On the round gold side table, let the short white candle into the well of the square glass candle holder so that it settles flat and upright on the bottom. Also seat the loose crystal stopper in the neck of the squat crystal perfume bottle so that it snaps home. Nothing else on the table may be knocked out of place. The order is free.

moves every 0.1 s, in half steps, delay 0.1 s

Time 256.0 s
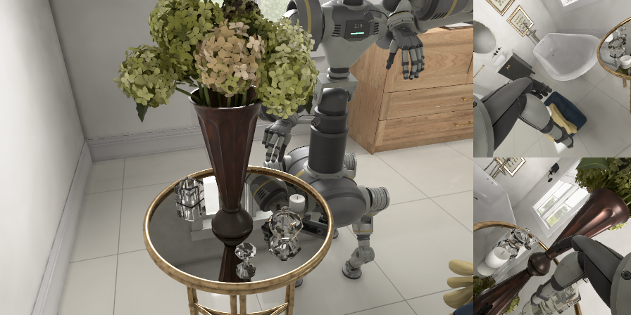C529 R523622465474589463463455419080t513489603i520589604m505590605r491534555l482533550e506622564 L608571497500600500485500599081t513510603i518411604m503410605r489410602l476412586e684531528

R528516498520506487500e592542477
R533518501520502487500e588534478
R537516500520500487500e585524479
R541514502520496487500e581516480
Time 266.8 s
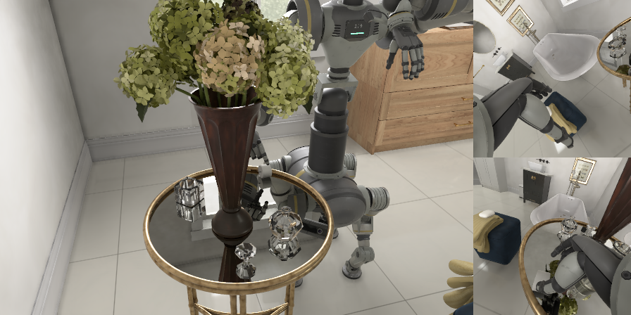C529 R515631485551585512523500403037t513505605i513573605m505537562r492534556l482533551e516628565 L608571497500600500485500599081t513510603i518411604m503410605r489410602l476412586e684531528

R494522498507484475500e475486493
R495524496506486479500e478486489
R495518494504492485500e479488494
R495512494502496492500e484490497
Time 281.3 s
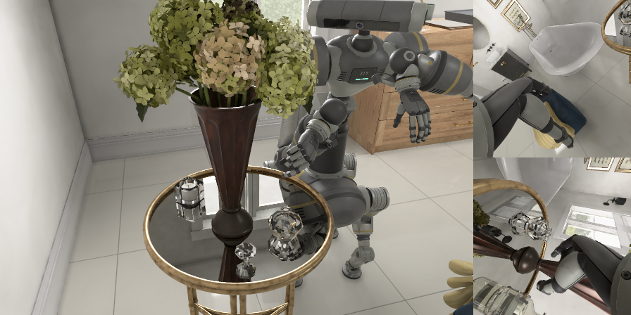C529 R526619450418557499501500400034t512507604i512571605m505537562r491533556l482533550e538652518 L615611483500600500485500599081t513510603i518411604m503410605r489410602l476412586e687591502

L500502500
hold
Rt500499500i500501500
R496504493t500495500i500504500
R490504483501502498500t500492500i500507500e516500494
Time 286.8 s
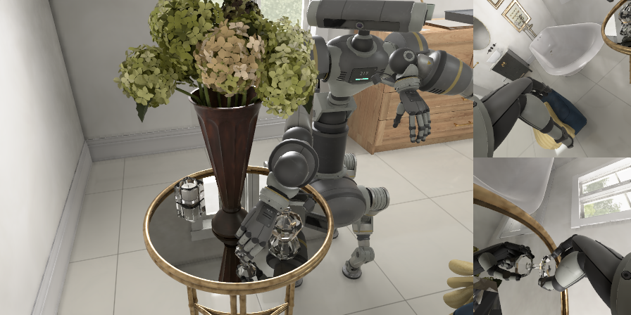C529 R500640398451586513475500403024t513514605i513563605m505537556r492534550l482534545e540621489 L615611483500600500485500599081t513510603i518411604m503410605r489410602l476412586e687591502

R506480502500502500500
R522466502
R540456505500504500500m500501498r500501498l500501499
R562450510500506500500
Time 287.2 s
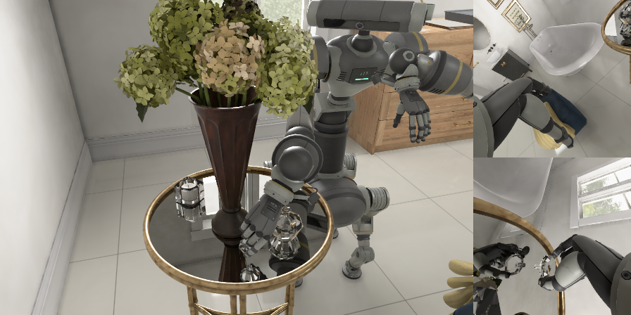C529 R505634399451586514473500404024t513514604i513564605m505537554r492534548l482534544e543620488 L615611483500600500485500599081t513510603i518411604m503410605r489410602l476412586e687591502

R577448516500506500500e524498497
R580450527500504500500e508506502
R572452540e508514507
R551462552
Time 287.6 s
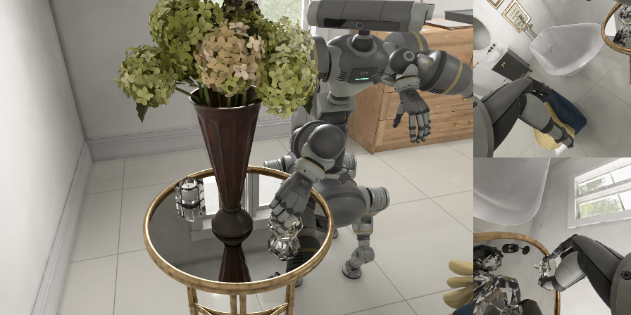C529 R522623404452586514471500404024t513514604i513564605m505538553r492535547l482534543e547622489 L615611483500600500485500599081t513510603i518411604m503410605r489410602l476412586e687591502

R530474561501496498500
R508488559
R496500551502496501500
R492506535502496501500
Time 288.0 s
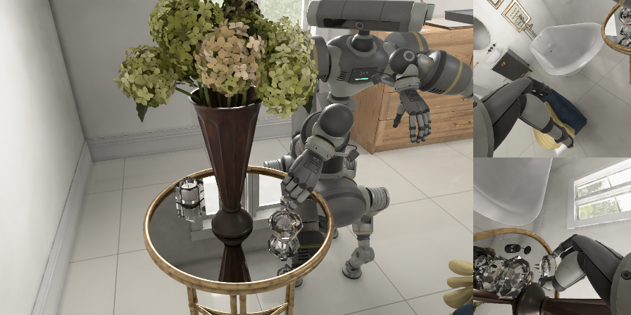C529 R525619417452587513474500404024t513514604i513564605m505538553r492535547l482534543e547630494 L615611483500600500485500599081t513510603i518411604m503410605r489410602l476412586e687591502

R492506521
R495504509
hold
hold
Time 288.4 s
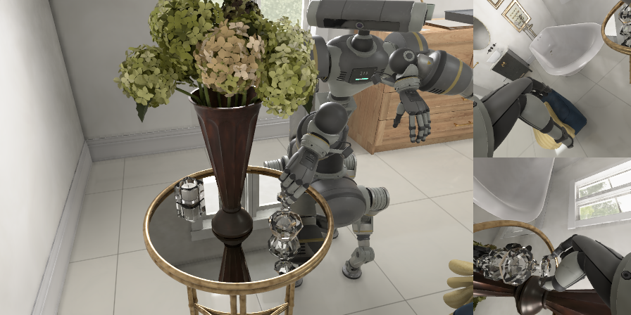C529 R524620420452587513474500403024t513514604i513564605m505538553r492535547l482534543e546632495 L615611483500600500485500599081t513510603i518411604m503410605r489410602l476412586e687591502

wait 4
R500504500
R500510500
R500512500
R500508500
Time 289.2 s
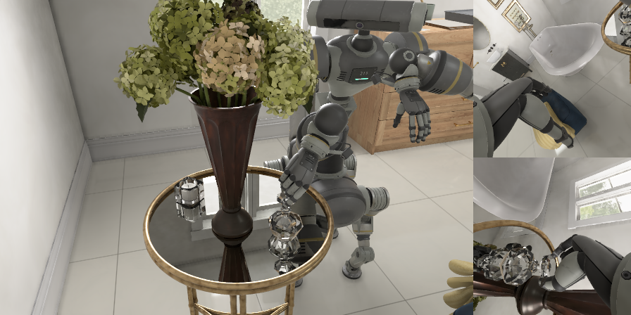C529 R524621419452587513474500403024t513514604i513564605m505538553r492535547l482534543e546633496 L615611483500600500485500599081t513510603i518411604m503410605r489410602l476412586e687591502

R500504500
hold
hold
R500506500t502512498i501488498r500501500
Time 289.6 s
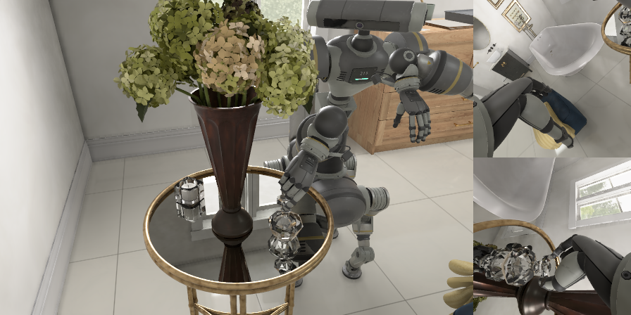C529 R524622419452587513474500403024t513514604i513564605m505538553r492535547l482534543e546633496 L615611483500600500485500599081t513510603i518411604m503410605r489410602l476412586e687591502

R500510500t500504500i500496500
Rt500499500i500501500r500499500
Rr500499500
Ri500501500
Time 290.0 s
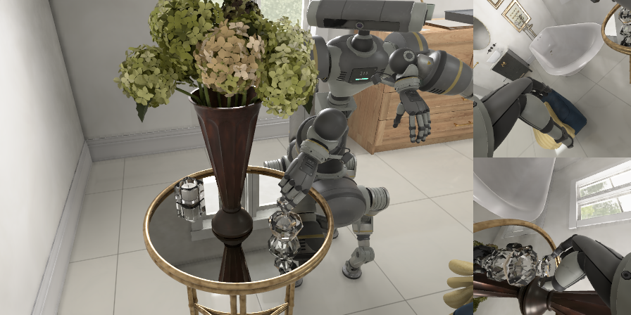C529 R524624419452587513474500403027t513512605i513565606m505538553r492535547l482534543e546634497 L615611483500600500485500599081t513510603i518411604m503410605r489410602l476412586e687591502

Rt500499500
Rt499497500i500503500
Rt500494500i500506500m500499503r500500502l500500501
Rt500492500i500509500m500500505r500500503l500499503
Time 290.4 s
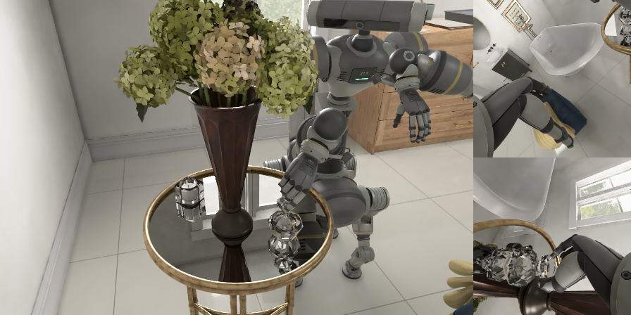C529 R524624419452587513474500403033t513508605i513570606m505537554r492534548l482534544e546634497 L615611483500600500485500599081t513510603i518411604m503410605r489410602l476412586e687591502

Rm500500505r500499503
R500494500m500500505r500499505l501499504
R500488500m500499504
R500482500m500499504r500500503l500500503
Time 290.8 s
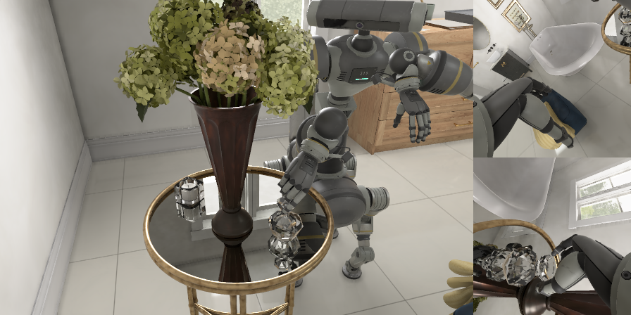C529 R524622419452587513474500403040t513503605i513575606m505537561r492533554l482533548e546633496 L615611483500600500485500599081t513510603i518411604m503410605r489410602l476412586e687591502

R500480500
R500484500r500500501
R500490500r500500501l500500501
R500494500
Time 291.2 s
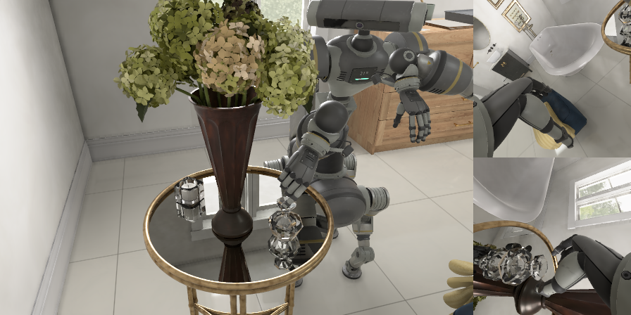C529 R524619419452587513474500403040t513503605i513575606m505536562r492533555l482533549e546631495 L615611483500600500485500599081t513510603i518411604m503410605r489410602l476412586e687591502

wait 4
Rt500503500i500498500
Rt500504500i500497500
Rt500504500i500496500
Rt500504500i500496500
Rt500503500i500497500
Rt500503500i500496500
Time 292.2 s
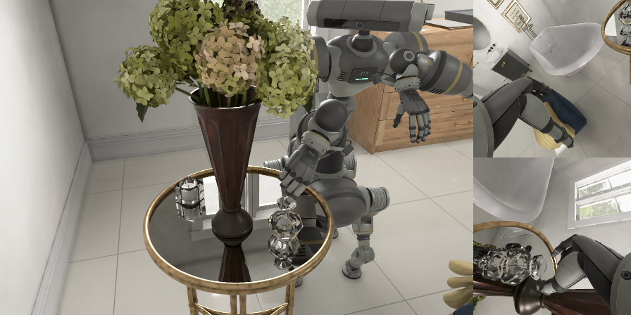C529 R524619419452587513474500403032t513508605i513570606m505536562r492533555l482533550e546631494 L615611483500600500485500599081t513510603i518411604m503410605r489410602l476412586e687591502

Rt500503500i500496500
Rt500504500i500496500
Rt500504500i500495500
Rt500504500i500495500
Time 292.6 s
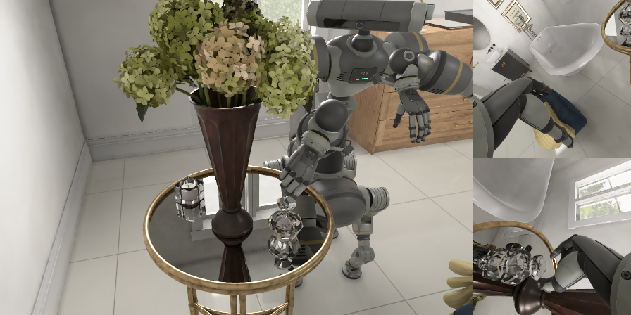C529 R524619419452587513474500403025t513513605i513564606m505536562r492533555l482533550e546631494 L615611483500600500485500599081t513510603i518411604m503410605r489410602l476412586e687591502

Rt500504500i500494500
Rt500504500i500494500
Rt500504500i500494500
Rt500504500i500494500
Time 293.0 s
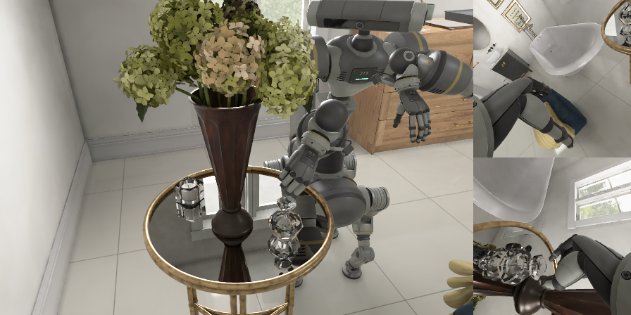C529 R524619419452587513474500403017t513517605i513557606m505536562r492533555l482533550e546631494 L615611483500600500485500599081t513510603i518411604m503410605r489410602l476412586e687591502

Rt500505500i500494500
Rt500505500i500494500
Rt500505500i500493500
Rt499505500i500493500
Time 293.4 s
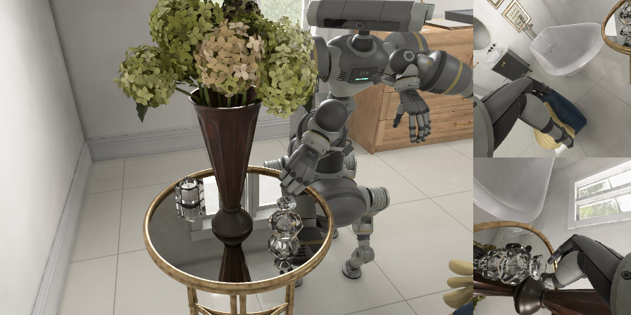C529 R524619419452587513474500403009t513522605i513551606m505536562r492533555l482533550e546631494 L615611483500600500485500599081t513510603i518411604m503410605r489410602l476412586e687591502

Rt500505500i501493500
Rt500505500i501493499
Rt500505500
Rt500505500
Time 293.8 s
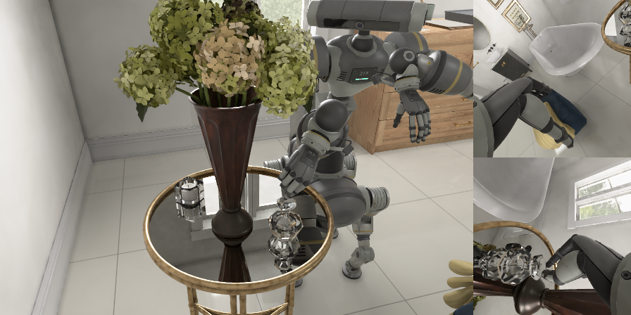C529 R524619419452587513474500403000t513529605i514543605m505536562r492533555l482533550e546631494 L615611483500600500485500599081t513510603i518411604m503410605r489410602l476412586e687591502

Rt500506500
R500502500t500506500
R500504500t500506500
R500506500t500505499i501496499
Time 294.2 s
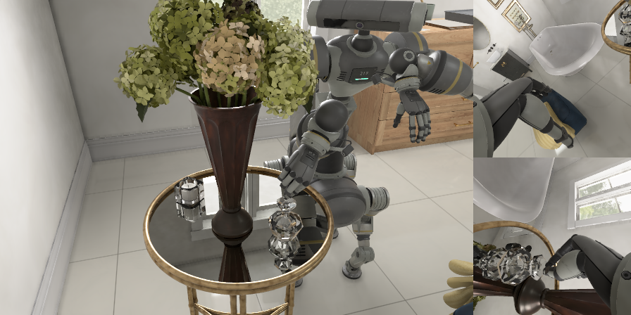C529 R524619419452587513474500403000t513533605i514543605m505536562r492533555l482533550e546631495 L615611483500600500485500599081t513510603i518411604m503410605r489410602l476412586e687591502

R500506500t500506498i501494498m500500498r500501499l501500499
R500508500t500505498i501494498m500500497r500500498l501500498
R500510500r500500498
R500514500t501508497i501493497m500500498r500500498l500500498
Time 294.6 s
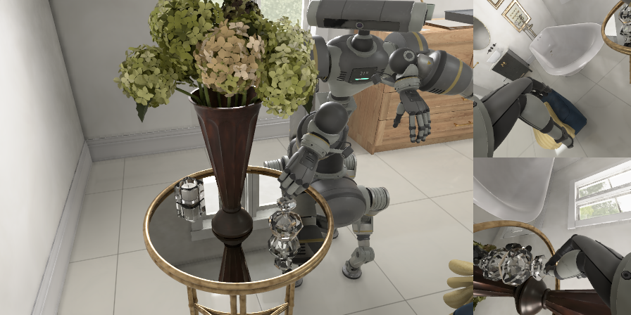C529 R524620419451587513474500403000t512534605i514542605m505536560r492534553l482533548e546632495 L615611483500600500485500599081t513510603i518411604m503410605r489410602l476412586e687591502

R500518500t502512495i502489495m500500498r500500498l500500498
R500522500t502513495i502487495m500500497r500500498
Rr500500498l500500498
R500524500m500500497r500500498
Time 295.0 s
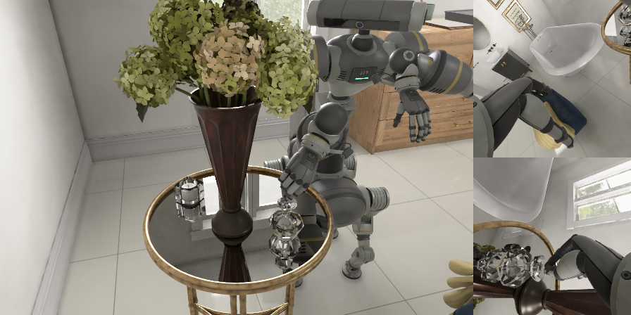C529 R525620420451586512474498403000t511534604i517538604m505537557r492534551l482533546e546632496 L615611483500600500485500599081t513510603i518411604m503410605r489410602l476412586e687591503

Rt502505499i497501500l500501498
Rm500500501r499501500l500501500
R498514501t505503500m500500503r499501502l500500502
R498508501t505502500i498509503m500500504r500500503l500499503
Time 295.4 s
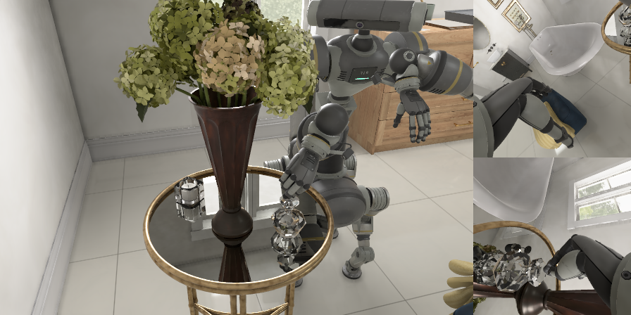C529 R525621420452587512474500403000t507536604i516533602m505536557r491534551l482534546e546633496 L615611483500600500485500599081t513510603i518411604m503410605r489410602l476412586e687592502

R498498499t506501501i498509504m500500504r500500504l500499503
R498486499m500500503l500499503
R498478501m500500503r500500502
R499476502t506504499i501501500m500500501
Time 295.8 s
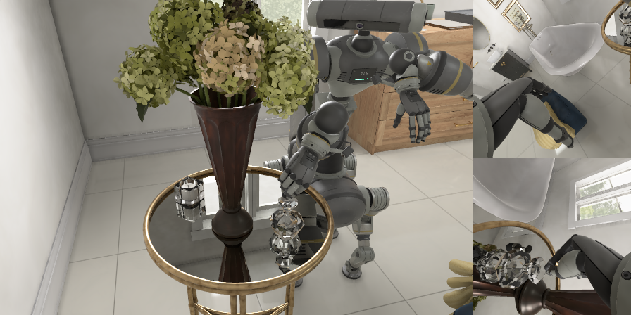C529 R524617420452587513474500403000t507536604i515538604m505536562r492534555l482533549e546631494 L615611483500600500485500599081t513510603i518411604m503410605r489410602l476412586e687591502

R500486500t506504499m500500499r500500499l501501499
Rm500500498r500500498l501501498
Rt505503499m500500497
Rr500500498l500500498
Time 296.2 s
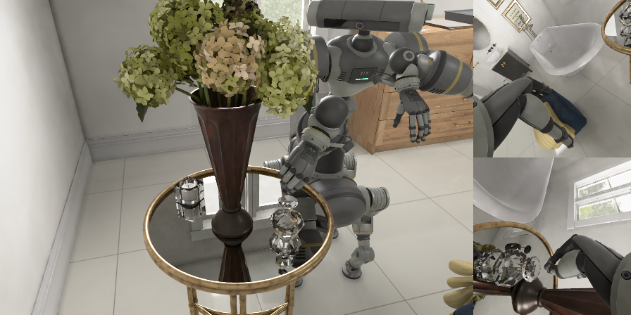C529 R524616419452587513474500403000t507538603i516538603m505536560r492534553l482534548e546630494 L615611483500600500485500599081t513510603i518411604m503410605r489410602l476412586e687591502

Rt504502499m500500498
Rr500501498
Ri501501501
Rt504501500
hold
R502496499t503497501i500504501
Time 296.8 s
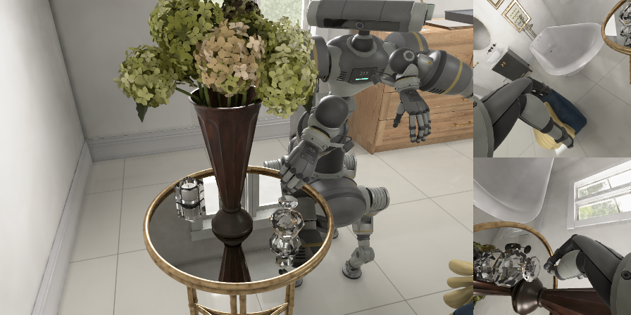C529 R524616420452587513474500403000t508538603i517538604m505536558r492535551l482533547e546630494 L615611483500600500485500599081t513510603i518411604m503410605r489410602l476412586e687591502

R507488498t502482503i499517504m500500502r500500502l500500501
R523484492499502498500t502466502i500534504m500500504l500500503
R547488482497504495500t502464500i500538501m500500504l500499503
R568498474498506493500t502475498i498527498r500500502
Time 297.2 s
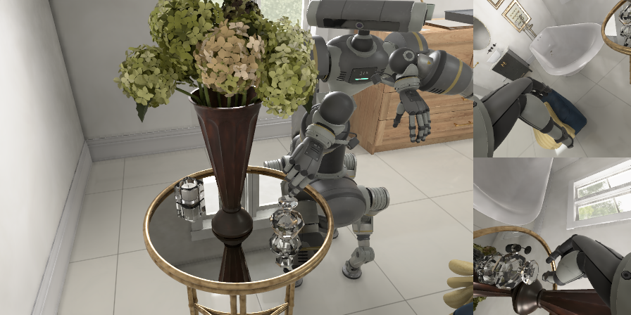C529 R532613417454588513472500404035t510506605i517572607m505536562r492535553l482533549e549627491 L615611483500600500485500599081t513510603i518411604m503410605r489410602l476412586e687591502

R580506469498506491500i497513498
R573508471498506493500t501496500
R561506476497506495500r500500501
R544504484499504496500i499499499
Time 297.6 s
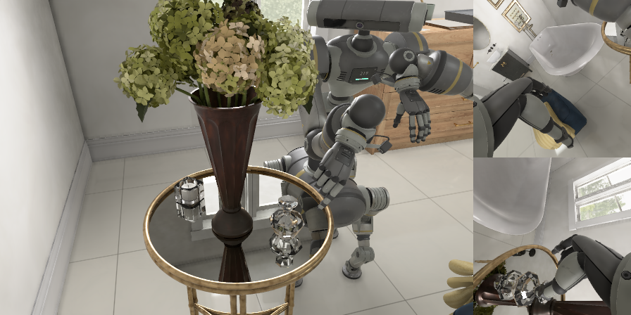C529 R546615411459590514468500405047t511499604i514580606m505536562r492535554l482532550e559622489 L615611483500600500485500599081t513510603i518411604m503410605r489410602l476412586e687591502

R528502489499502496500t501501500r500499501
R514500494
R505502497t501501500
hold
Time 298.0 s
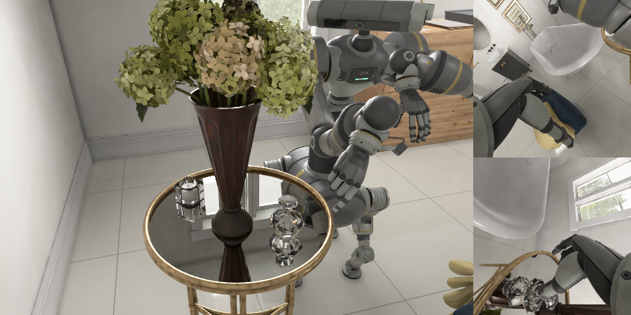C529 R550615410461591514467500406045t512500604i513579605m505536562r492534555l482532550e562620488 L615611483500600500485500599081t513510603i518411604m503410605r489410602l476412586e687591502

hold
R500500500
hold
hold
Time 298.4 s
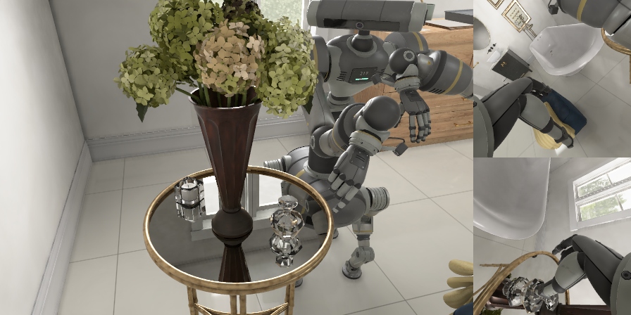C529 R550615410461591514467500406045t512500604i513579605m505536562r492534555l482532550e562620488 L615611483500600500485500599081t513510603i518411604m503410605r489410602l476412586e687591502

hold
hold
hold
hold
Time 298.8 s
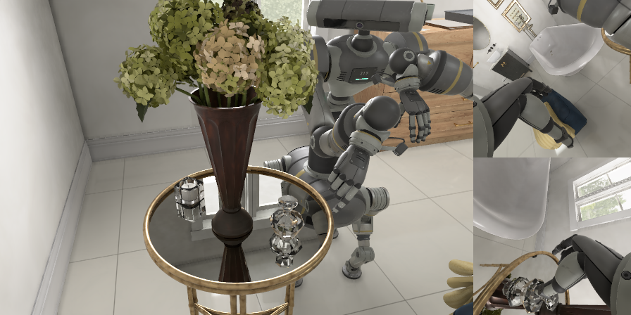C529 R550615410461591514467500406045t512500604i513579605m505536562r492534555l482532550e562620488 L615611483500600500485500599081t513510603i518411604m503410605r489410602l476412586e687591502

done
